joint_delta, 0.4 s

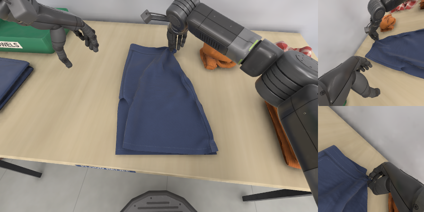R joints 92 13 -74 62 47 -74 51, 709 -63 41, 0 0 -100, 100 -4 0, 0, tips 17 46 121, 21 60 126, 4 55 124, -13 53 122, -27 55 110. L joints 117 59 -90 107 95 -65 13, 523 206 160, -1 0 -100, -80 61 1, 70, tips 15 -5 125, 21 -89 125, 4 -89 125, -13 -90 122, -28 -91 109. Torso joints 172. Base. Head -1 46. Camera 163 0 439, 56 -1 -83, -2 -100 0

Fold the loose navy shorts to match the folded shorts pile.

R526443509408508508466500t502520490i499482493m500495497r500499500l500500500 L500500500500500500500501t500499500i500501500m500501500r500501500l500500500 B500500500
